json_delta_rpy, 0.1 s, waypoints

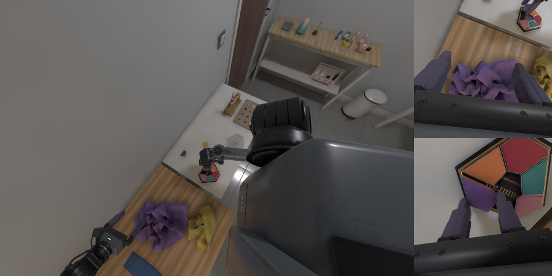R 215 -278 38, 0 0 -100, -25 97 0, 41. L 481 65 266, -15 -69 -71, -98 18 3, 94. Base. Camera 171 -60 961, 8 -41 -91, -98 -18 0

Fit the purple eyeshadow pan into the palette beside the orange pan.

{"right": {"position": {"x": 0.2, "y": -1.0, "z": -3.0}, "rotation": {"roll": 0.0, "pitch": 0.0, "yaw": -0.3}, "grip": 0.38}, "left": {"position": {"x": 0.2, "y": 0.0, "z": 0.2}}, "base": {"forward": 0.4, "left": 0.3, "turn_left": 0.0}}
